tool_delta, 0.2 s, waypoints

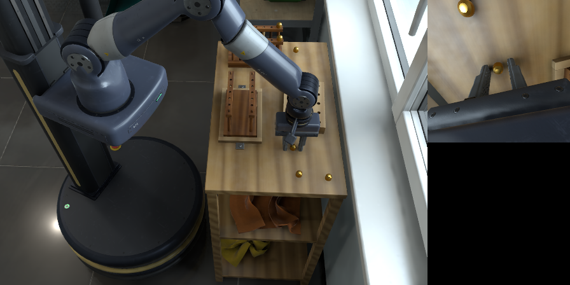R 184 980 710, 0 100 0, -100 0 7, 32. Base. Camera 992, -3 80 60, 100 4 0

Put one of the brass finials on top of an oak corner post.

R500500500500500500468 B500500500
